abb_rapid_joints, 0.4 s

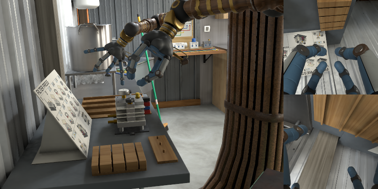R joints 93 81 -102 137 36 -77 8, 580 -505 198, 57 -29 -77, 67 71 22, 150, tips 0 -85 179, 146 0 157, 0 85 179, -146 0 157. L joints 57 93 -95 130 50 -73 16, 701 196 279, 64 -4 -77, -30 90 -30, 36, tips 0 28 179, 28 0 179, 0 -28 179, -27 0 178. Torso joints 442. Base. Camera 1141 1104 484, -43 -86 -25, -89 46 -4
T_ROB_R: MoveAbsJ [93.3,81.0,-102.3,136.8,36.2,-77.3,7.8], vmax, fine, tool0;
T_ROB_R: g_MoveTo 149.7;
T_ROB_R: Set_thumb [0.0,-84.8,178.8];
T_ROB_R: Set_index [145.7,0.0,157.4];
T_ROB_R: Set_middle [0.1,84.5,178.9];
T_ROB_R: Set_ring [-146.1,-0.1,157.2];
T_ROB_L: MoveAbsJ [56.7,92.9,-94.9,130.2,49.9,-72.6,16.0], vmax, fine, tool0;
T_ROB_L: g_MoveTo 36.4;
T_ROB_L: Set_thumb [0.0,27.7,178.8];
T_ROB_L: Set_index [27.6,0.1,178.5];
T_ROB_L: Set_middle [-0.4,-28.3,178.8];
T_ROB_L: Set_ring [-27.2,-0.1,178.3];
Set_torso [441.9];
Set_base [0.0,0.0,0.0];

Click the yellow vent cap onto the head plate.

T_ROB_R: MoveAbsJ [93.3,80.9,-102.4,136.8,36.1,-77.3,7.8], vmax, fine, tool0;
T_ROB_R: g_MoveTo 149.5;
T_ROB_R: Set_thumb [0.0,-84.6,178.9];
T_ROB_R: Set_index [145.3,0.0,157.9];
T_ROB_R: Set_middle [0.1,84.2,178.9];
T_ROB_R: Set_ring [-146.7,-0.1,157.1];
T_ROB_L: MoveAbsJ [62.2,93.3,-95.2,129.1,50.6,-70.3,13.5], vmax, fine, tool0;
T_ROB_L: g_MoveTo 69.4;
T_ROB_L: Set_thumb [0.0,44.9,178.8];
T_ROB_L: Set_index [45.2,0.1,178.4];
T_ROB_L: Set_middle [-0.4,-44.8,178.7];
T_ROB_L: Set_ring [-45.2,-0.1,178.2];
Set_base [0.1,0.0,0.0];
